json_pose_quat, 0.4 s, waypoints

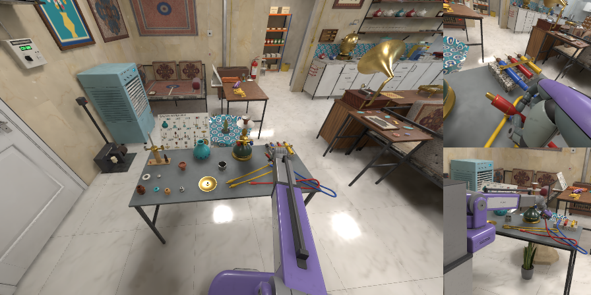R 802 -138 99, 24 31 -92, 65 -76 -8, 0, tips 18 38 104, 19 58 104, 7 33 70, -8 29 64, -17 31 57. Base. Camera 41 175 858, 76 4 -65, 5 -100 0
{"arm": {"position": [0.802, -0.138, 0.099], "rotation": [0.106, -0.922, -0.331, -0.169], "gripper": 0.000, "thumb": [0.018, 0.038, 0.104], "index": [0.019, 0.058, 0.104], "middle": [0.007, 0.033, 0.070], "ring": [-0.008, 0.029, 0.064], "little": [-0.017, 0.031, 0.057]}, "base": [0.000, 0.000, 0.000]}

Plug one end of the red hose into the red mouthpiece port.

{"arm": {"position": [0.820, -0.224, 0.089], "rotation": [0.046, -0.958, -0.199, -0.202], "thumb": [0.021, 0.058, 0.089], "index": [0.024, 0.037, 0.087], "middle": [0.007, 0.033, 0.071], "ring": [-0.008, 0.029, 0.063]}}
